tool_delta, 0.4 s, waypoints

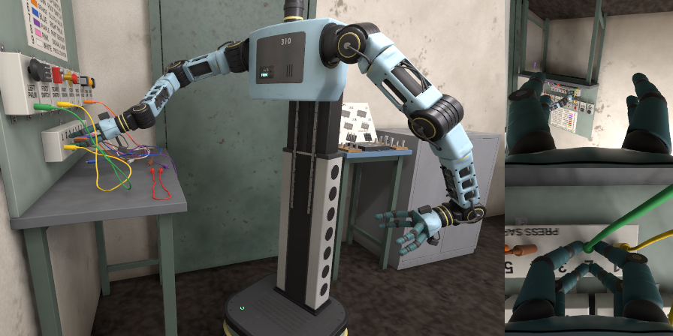R -564 147 927, -88 35 -32, 34 0 -94, 11, tips 19 -14 131, 19 14 131, -19 7 130, -19 -7 130. L 415 377 777, -92 39 3, 2 12 -99, 112, tips 19 66 131, 19 -66 131, -19 -66 131, -19 66 131. Base. Camera 1101, 1 24 97, 100 -2 0

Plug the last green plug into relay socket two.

R493499507500499500489t500523488i500466479m500469479r500531478 L500500500t500500500r500500500 B500500500
